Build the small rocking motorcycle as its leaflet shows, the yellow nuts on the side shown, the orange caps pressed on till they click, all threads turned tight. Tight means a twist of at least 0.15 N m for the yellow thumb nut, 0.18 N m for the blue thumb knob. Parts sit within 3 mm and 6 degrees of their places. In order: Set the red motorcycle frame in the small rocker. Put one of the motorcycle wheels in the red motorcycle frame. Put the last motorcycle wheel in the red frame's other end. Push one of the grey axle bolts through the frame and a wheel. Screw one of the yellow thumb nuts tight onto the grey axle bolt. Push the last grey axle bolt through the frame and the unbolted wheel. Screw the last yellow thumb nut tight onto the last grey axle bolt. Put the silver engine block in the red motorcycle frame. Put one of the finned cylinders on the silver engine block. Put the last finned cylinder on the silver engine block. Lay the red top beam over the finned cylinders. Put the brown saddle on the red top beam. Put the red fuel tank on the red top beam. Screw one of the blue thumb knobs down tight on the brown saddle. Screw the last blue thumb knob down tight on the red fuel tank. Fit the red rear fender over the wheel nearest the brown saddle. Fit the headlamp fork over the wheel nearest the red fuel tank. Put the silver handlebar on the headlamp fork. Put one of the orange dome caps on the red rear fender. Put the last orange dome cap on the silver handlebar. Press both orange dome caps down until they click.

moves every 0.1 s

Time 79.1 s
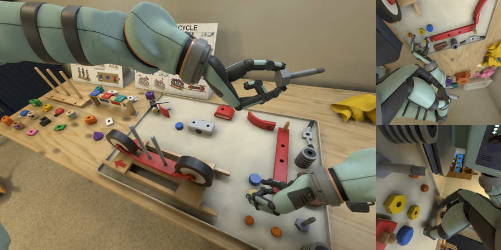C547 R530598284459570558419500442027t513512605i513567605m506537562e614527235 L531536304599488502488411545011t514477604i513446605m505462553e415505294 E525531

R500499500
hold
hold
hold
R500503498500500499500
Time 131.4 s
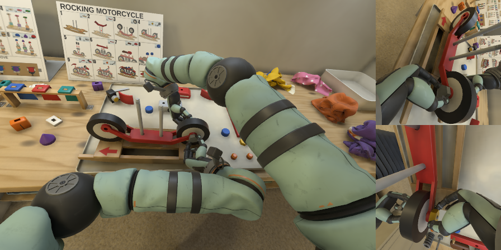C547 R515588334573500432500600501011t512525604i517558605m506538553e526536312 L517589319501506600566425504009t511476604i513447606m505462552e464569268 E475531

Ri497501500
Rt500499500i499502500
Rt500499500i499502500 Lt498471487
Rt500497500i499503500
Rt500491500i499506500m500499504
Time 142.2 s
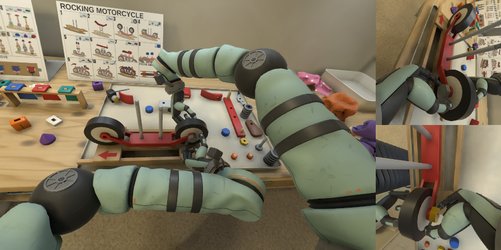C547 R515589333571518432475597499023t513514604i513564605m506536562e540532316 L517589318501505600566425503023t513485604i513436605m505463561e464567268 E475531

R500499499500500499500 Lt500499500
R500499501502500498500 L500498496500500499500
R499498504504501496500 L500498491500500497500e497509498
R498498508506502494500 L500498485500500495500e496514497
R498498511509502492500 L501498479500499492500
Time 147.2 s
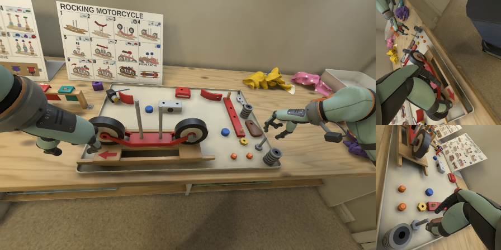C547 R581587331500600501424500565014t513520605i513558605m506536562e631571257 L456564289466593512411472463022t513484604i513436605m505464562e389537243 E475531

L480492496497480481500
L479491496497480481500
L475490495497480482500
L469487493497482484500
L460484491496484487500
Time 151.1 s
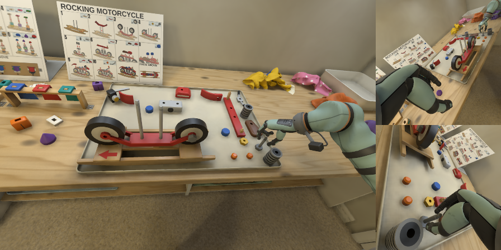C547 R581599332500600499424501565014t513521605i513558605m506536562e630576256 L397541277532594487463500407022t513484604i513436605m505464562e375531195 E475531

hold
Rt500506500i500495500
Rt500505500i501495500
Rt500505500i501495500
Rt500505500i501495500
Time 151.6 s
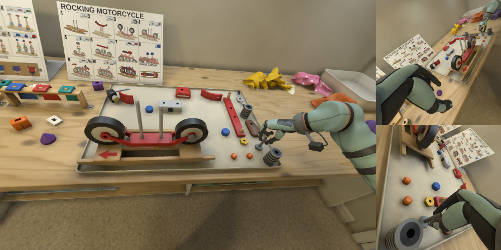C547 R581599332500600499424501565002t513529605i513551605m506536562e630576256 L397541277532594487463500407022t513484604i513436605m505464562e375531195 E475531

Rt499505500i500495500
Rt500502499i500498499
Rt500506498i500495498m500500499
Rt501509496i501492497m500500497
R500499499
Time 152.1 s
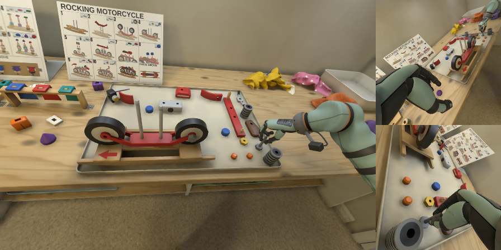C547 R581599332500600499424501565000t513532604i513549605m506536560e630576256 L397541277532594487463500407022t513484604i513436605m505464562e375531195 E475531

Rm500500497
Rm500500497
Rt501508498
Rm500500497 Lt500502500
R500496499 L503499501501500498500
R500493499 L506499505501499494500
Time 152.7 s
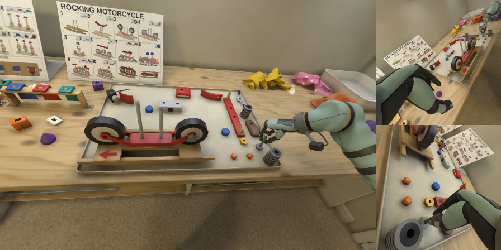C547 R581599332500600499424501565000t513532604i513549605m506537556e630576256 L398541277533594488463501407023t513485604i513436605m505464562e375531195 E475531

R500486499m500500498 L512500511500498488500
R501476499 L519501518501498481500
R499466499500499501500 L525502523502497476500
R497458499501499501500m500501498 L528502525501496474500e498525519
R489457498502497502500 L530502526501496473500e499537523
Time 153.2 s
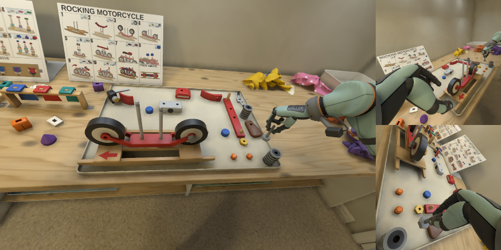C546 R580583333499600501423499564000t513532605i513549605m506537553e631570260 L412542290569572491472516405024t513486604i513436605m505464562e374541203 E475531

R478462496503495505500 L530503527502496472500e501547525
R465470494504492507500 L530505528502496472500e506557529
R455475494506489509500 L530503528502496472500e513561530
R451479494507488511500 L531502526502496472500e522563531
R450481492506488512500 L532503526502496472500e527559528
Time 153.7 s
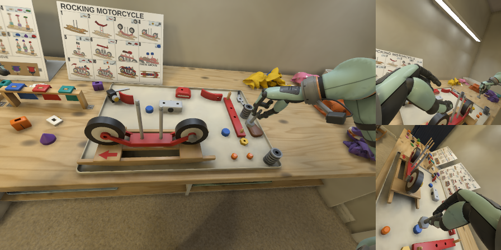C547 R557567330483598509414481548000t513532605i513549605m506538553e627567270 L430543305596528498490528405024t513486604i513436605m505464562e380569218 E475531

R449480492506488512500 L532503526502496471500
R448481493507487512500 L532504526502496472500
R448481493507487513500 L531504525501496474500
R448481493507488513500 L529503523501496476500
R448481493507488512500e471510532 L523502518501497481500
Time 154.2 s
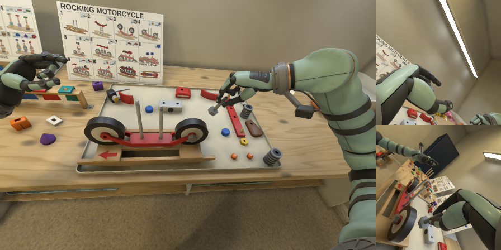C547 R528557327461591514412459524000t513532605i513549605m506538553e618569285 L446544320598479505511530405024t513486604i513436605m505464562e397592230 E475531

R448481493507487512500 L515501511501498488500
R448481493507487513500 L507499504501498494500
R447481493507488513500 L502499500
R447480494507488512500 L500499498500500499500
R447480494507488512500
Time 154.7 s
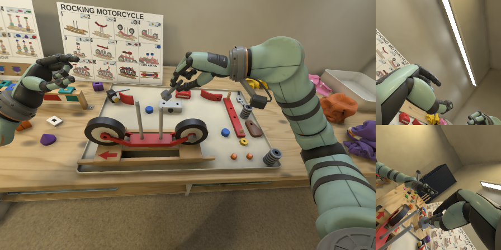C547 R499547324440579513420440497000t513532605i513549605m506538553e598573302 L449544322595471506515529406024t513486604i513436605m505464562e405598233 E475531

R448479494507488512500 L500498499
R449478493507488512500
R453478494507489511500
R457479494506490510500
R467483495504492508500
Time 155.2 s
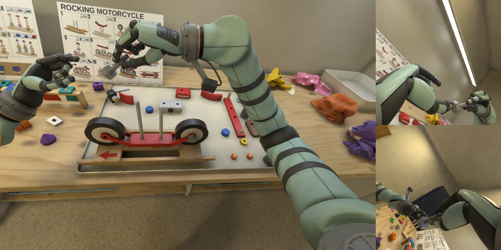C547 R473536321424565506436428474000t513532605i513549605m506538553e573574313 L449544322595471506515529406024t513486604i513436605m505464562e405598233 E475531

R478489497503496505500
R489494498502498503500
hold
R500498498
hold
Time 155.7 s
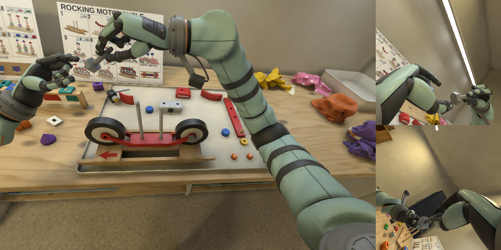C547 R469534321422562505439426471000t513532605i513549605m506538553e566574314 L449544322595471506515529406024t513486604i513436605m505464562e405598233 E475531

hold
L503498498
L508496497
L513495497500499500500
L517494497
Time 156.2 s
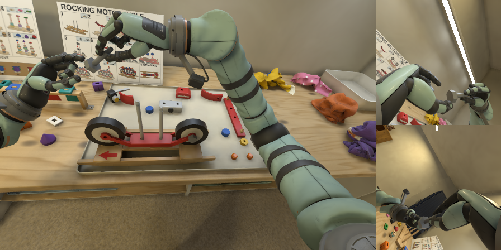C547 R469534321422562505439426471000t513532605i513549605m506538553e566574314 L453543322595471507516529406024t513486604i513436605m505464562e405598233 E475531

L517493498
L514494499
L510495499
L506497499
L503498499
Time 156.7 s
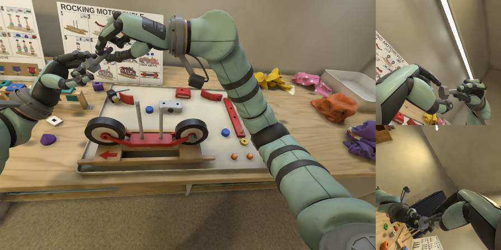C547 R469534321422562505439426471000t513532605i513549605m506538553e566574314 L459541322595471507516529406024t513486604i513436605m505464562e405597234 E475531

hold
L501498499
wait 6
L500498498t500496500i500503500
Lt500495500i500504500
L500498499t500495500
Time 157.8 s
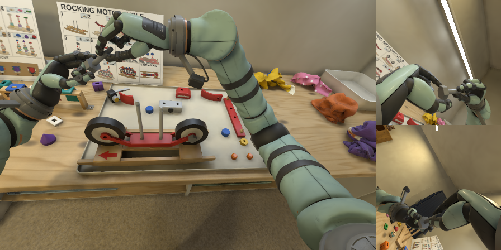C547 R469534321422562505439426471000t513532605i513549605m506538553e566574314 L459541322595471507516529406019t513483604i513439605m505464562e405597235 E475531

Lt500496500i500504500
Lt500496500i500504500
Li499503500
Lt499496500i499504500
Lt500496500i500504500
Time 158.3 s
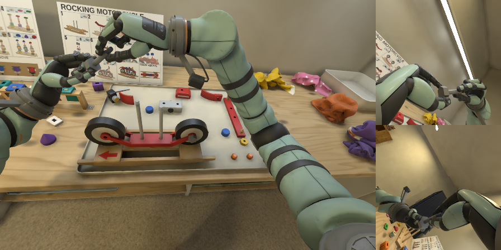C547 R469534321422562505439426471000t513532605i513549605m506538553e566574314 L459541322595471507516529406012t513478604i513443605m505464562e405597235 E475531

Lt500496500i500504500
Lt500499500i500502500
Lt501494498i501506498m500500499
Lt501489497i502511497m500500497
Lt501487496i502513496
Lt501487496i502513496m500500497
Lm500500497
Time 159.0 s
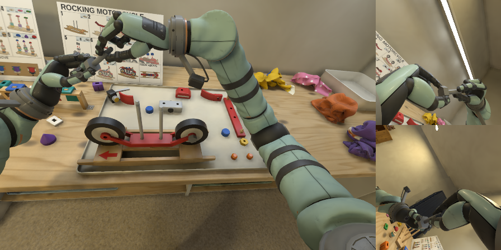C547 R469534321422562505439426471000t513532605i513549605m506538553e566574314 L459541322595471507516529406009t513476604i513445605m505464560e405597235 E475531

hold
Lm500500497
Rt501505498i501494498
Rt500501500i500499500
Rt500499500i500501500 Lm500500498
Rt500499500i500502500
Rt500498500i500502500
Rt500498500i500503500 Lm500499498
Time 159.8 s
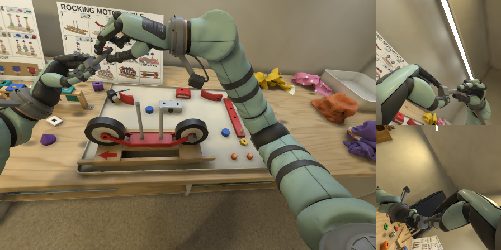C547 R469534321422562505439426471001t513530605i513551606m506538553e566574314 L459541322595471507516529406009t513476604i513445605m506463554e405597235 E475531

Rt500493500i499506500m500500502
Ri499504500m500498504
Rm500499506
Rm500500503
Rm500500502
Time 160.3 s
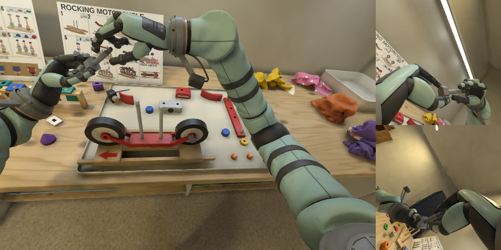C547 R469534321422562505439426471010t512524605i512556606m506536557e566574314 L459541322595471507516529406010t513476604i513445605m506462553e405597235 E475531

Rm500500502
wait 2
R504496499t500497500i500503500m499500502
R508492499t500491500i500508500
R515488498t500490500i500510500m500500502
R522487497501500499500t500492500m500500502
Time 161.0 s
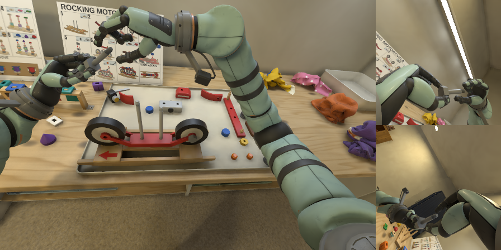C547 R471532321422562505439426471017t512518605i512560606m505536561e569572314 L459541322595471507516529406010t513476604i513445605m506462553e405597235 E475531

R529493499502502498500
R534503501504503496500e527501494
R540517503506505493500e536505488
R544528505507506490500e544506482
R545533506508507489500e546506477
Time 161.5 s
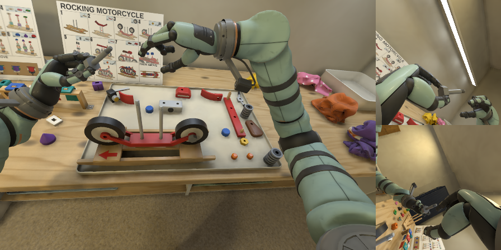C547 R490535322428567515432433470026t512513605i512566606m505536562e587573308 L459541321595471507516529406010t513476604i513445605m506462553e405596235 E475531

R545535506509507489500e545506473
R545536506509507488500e543505469
R545536506509507488500e539505466
R545536506508507489500
R545536506508507489500
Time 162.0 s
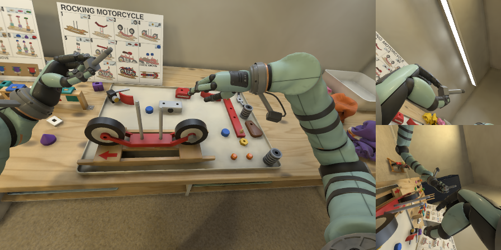C547 R518558328447576538415455472026t512513605i512566606m505536562e610577290 L459541322595471507516529406010t513476604i513445605m506462553e405597235 E475531

R545536506509507488500
R545536506509508488500
R545537506508508488500
R545537507508508488500
R545536507509508488500
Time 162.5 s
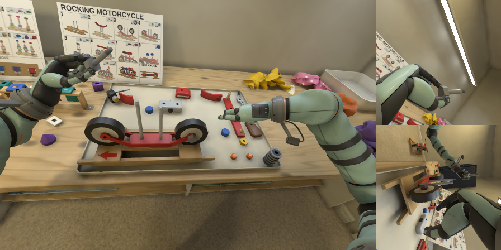C547 R544578332470577556405478479026t512513605i512566606m505536562e623581268 L459541322595471507516529406010t513476604i513445605m506462553e405597235 E475531

R545536506509507488500
R543535506508507489500
R539531505507507490500
R528522504505505492500
R517513502504504495500
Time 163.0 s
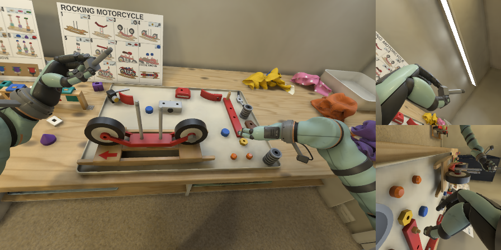C547 R564595336489572569401496488026t512513605i512566606m505536562e627584250 L459541322595471507516529406010t513476604i513445605m506462553e405597235 E475531

R509506500
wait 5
R499498499
hold
R499498499
hold
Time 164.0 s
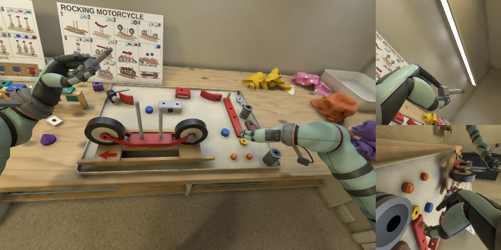C547 R568598337493570571400500490026t512513605i512566606m505536562e627584248 L459541322595471507516529406010t513476604i513445605m506462553e405597235 E475531

Lt502488497
R500499499
R500503499
R500507499
R500512499500500499500
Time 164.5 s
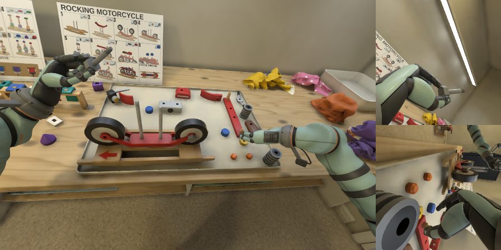C547 R568601337493570571400500490026t512513605i512566606m505536562e627585248 L459541322595471507516529406010t514476604i513445605m506462553e405597235 E475531

R500516499
R501516499
R500513499
R500509499
R500505499
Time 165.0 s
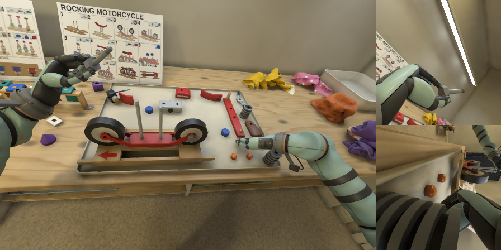C547 R568608337493571571400500490026t512513605i512566606m505536562e625588246 L459541322595471507516529406010t514476604i513445605m506462553e405597235 E475531

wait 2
R499498498
hold
Rt500504500i500496500
Rt500507500i500494500
Ri500494500
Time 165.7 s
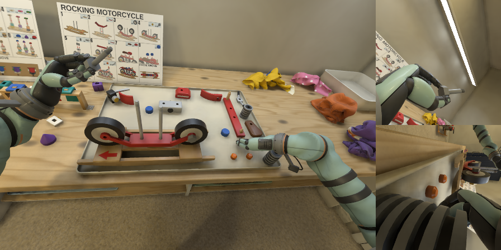C547 R568609337493571571400500490022t512515605i512563606m505536562e625588246 L459541322595471507516529406010t514476604i513445605m506462553e405597235 E475531

Rt500506500i500494500
Rt500505500i500494500
Rt500505500i500493500
Rt500503500i500495500
Rt501505498i501494498m500501499
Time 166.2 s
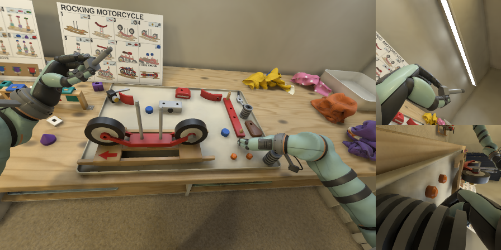C547 R568609337493571571400500490013t512521605i512557606m505536562e625588246 L459541322595471507516529406010t514476604i513445605m506462553e405597235 E475531

Rt501511497i502489497m500500498
Rt501515495i502486495m500500497
Rt501514496
Rt501514496i502486496m500500497
Rm500500497
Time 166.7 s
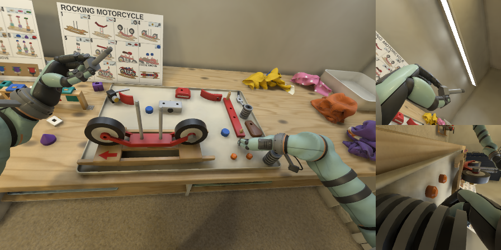C547 R568609337493571571400500490012t513522604i513556605m505536559e625588246 L459541322595471507516529406010t514476604i513445605m506462553e405597235 E475531

hold
Rm500500497
hold
R500495499 L500495498
R500490499m500500498 L500492498
R500480499 L499490499
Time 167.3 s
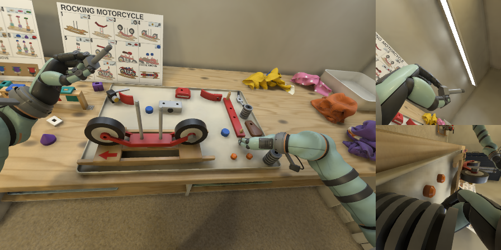C547 R568608337493571570400500490012t513522604i513556605m505536555e625588246 L459540322595471507516529406010t514476604i513445605m506462553e404596235 E475531

R499469500499500500500 L499490499
R495460502497501500500 L500491498
R489456506493501499500m500501499 L500492498
R479458513486501497500
R469463519481501496500 L499497499
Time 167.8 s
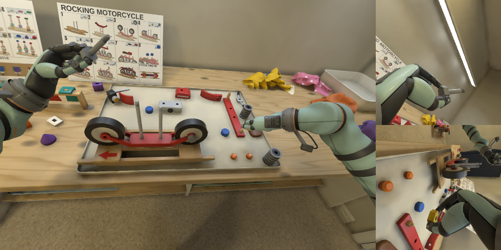C547 R564590339495577564400501491012t513522604i513556605m505537553e628574262 L459536322595471507516529406010t514476604i513445605m506462553e402593237 E475531

R467470521480502496500
R470475519480502496500
R473477518481502497500
R475478518482503497500e467479545
R474480518483503497500e459499547
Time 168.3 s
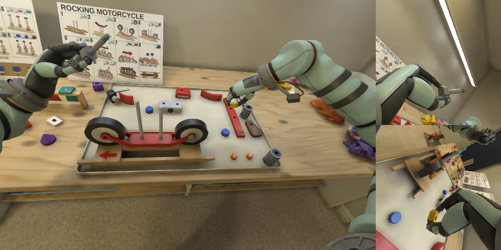C547 R548575350505596527400507495012t513522604i513556605m505537553e616550291 L459536322595471507516529406010t514476604i513445605m506462553e403593236 E475531

R471481518482502497500e453502546
R468479520480502497500
R466476521480501496500
R472479515485501497500
R482486508491501498500
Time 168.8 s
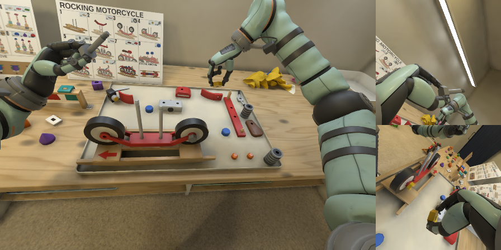C547 R532564360512599490401511495012t513522604i513556605m505537553e589544312 L459535321595471507516529406010t514476604i513445605m506462553e403592236 E475531

R492493502
R498497500500500500500
Lt500488497
hold
hold
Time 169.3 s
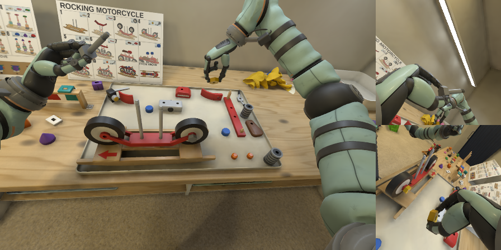C547 R530563361513598486401512495012t513522604i513556605m505537553e585543314 L459535321595471507516529406010t513476604i513445605m506462553e402592236 E475531

hold
Re498496500
Re501489498
Re502482498
Re501480498
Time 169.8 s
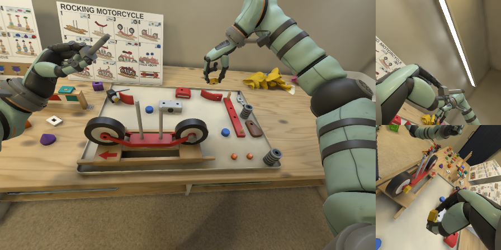C547 R530563361513598486401512495012t513522604i513556605m505537553e586538313 L459536322595471507516529406010t513476604i513445605m506462553e402593236 E475531

Re500480497
Re498481498
R500498497e498481497
Re497480497
Re495482498
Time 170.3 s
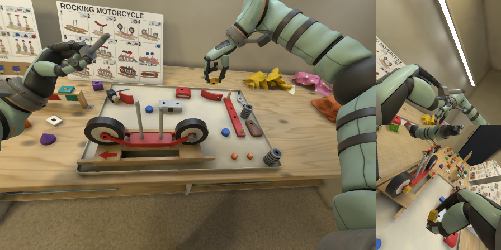C547 R530563361513598486401512495012t513522604i513556605m505537553e587527310 L459535321595471507516529406010t513476604i513445605m506462553e402593236 E475531

Re493485499 Le500500500
hold
R500499499
hold
hold
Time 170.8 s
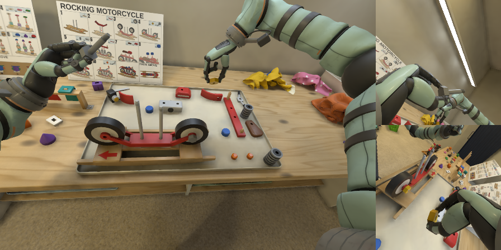C547 R530563361513598486401512495012t513522604i513556605m505537553e587522309 L459535322595471507516529406010t513476604i513445605m506462553e402592236 E475531

hold
B501503500
B504512500
B508524501
B511536501
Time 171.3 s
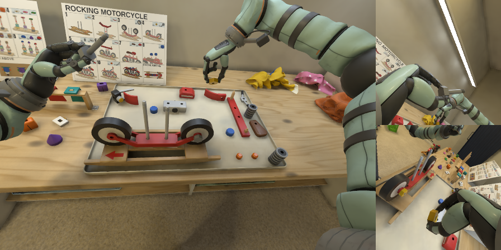C547 R529563361512598486401512495012t513522604i513556605m505537553e586523309 L458535321596471507516529406010t513476604i513445605m506462553e402593236 E475531

B514546501
B517553501
B518557501
B518557501
B518555501
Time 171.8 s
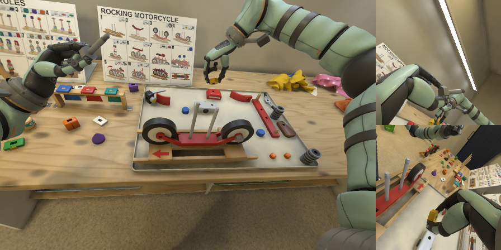C547 R530563361513598486401512495012t513522604i513556605m505537553e587522309 L459536322595471507516529406010t513476604i513445605m506462553e402592236 E475531

B516549501
B513540501
B509530500
B505518500
hold
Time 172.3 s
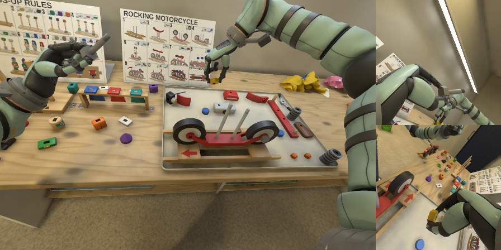C547 R531563361513598487401513495012t513522604i513556605m505537553e588522309 L459536321595470507516529406010t513476604i513445605m506462553e404592236 E475531

L505498499500499500500
hold
Lt502487497
hold
hold
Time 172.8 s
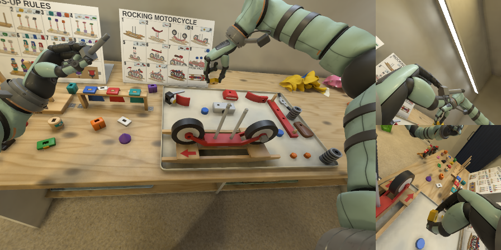C547 R530563361513598486401512495012t513522604i513556605m505537553e586522309 L459536321595471508517529406010t513476605i513445605m506462553e402593236 E475531

hold
hold
R496501496499501497500 L502500498501501504500
R490503494497502494500 L504501497502502508500
R482507490494504489500 L506503496503503514500
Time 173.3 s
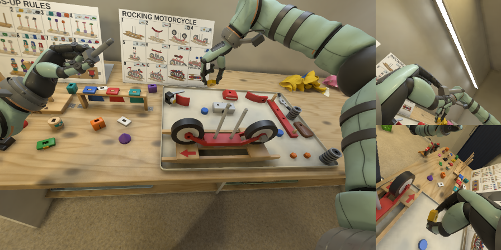C547 R527565359519597482402519497012t513522604i513556605m505537553e584522310 L460537321598479505512532406010t514476605i513445605m506462553e401591236 E475531

R475511486491506484500 L510506495504504521500
R470514483490507481500 L513507494506505525500
R467516482489508479500 L514507493506506527500
R467517481489509479500 L515507493506506529500
R467518481489509478500 L515507493506506529500
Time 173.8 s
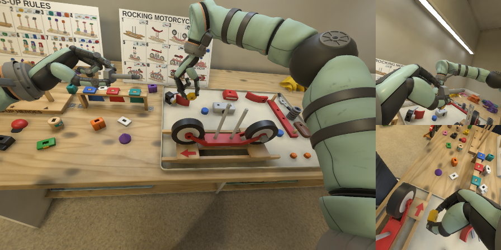C547 R513573351546580461414550502012t513522604i513556605m505537553e563522315 L467543318597523496487541410010t514476605i513445605m506462553e395578240 E475531

R467518481488508478500 L516507493506506528500
R468518481488508479500 L516508493506506528500
R472516480490507481500 L517508493506506528500
R477514480492506484500 L518507493506506529500
R486509480494504489500 L518507493506506529500
